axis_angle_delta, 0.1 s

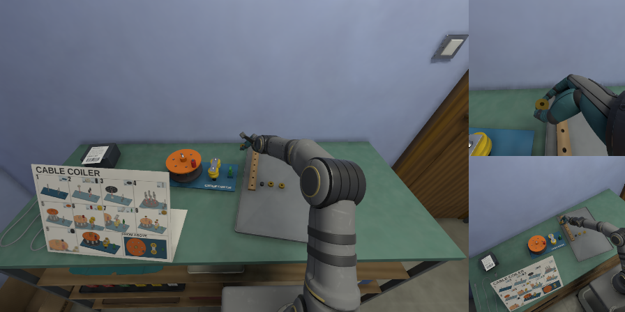R 681 104 131, 30 59 -75, 89 -45 0, 12, tips 13 22 104, 13 55 106, 6 37 56. Base. Camera 23 157 675, 74 -1 -68, -2 -100 0

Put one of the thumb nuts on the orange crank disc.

position: 0.0 -0.2 0.0; rotation: 1.00 0.02 -0.01 0.1; gripper: 0.0; thumb: 0.0 0.6 -0.1; index: 0.1 -0.6 -0.2; middle: 0.0 0.0 0.0
base: 0.0 1.5 0.0
